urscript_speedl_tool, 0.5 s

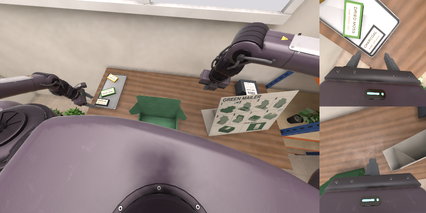R 238 459 315, 7 97 23, 96 0 -28, 0. L -475 671 339, 24 96 10, 40 0 -91, 70. Base. Camera 1558, 0 91 41, 100 0 0

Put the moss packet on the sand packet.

speedl(in_tool([0.000, 0.001, 0.000, 0.00, 0.00, 0.00]), a=5) # right
rq_move(255) # right
speedl(in_tool([0.001, 0.000, 0.000, 0.00, 0.00, 0.00]), a=5) # left
rq_move(92) # left
set_base([0.147, -0.008, -0.126])
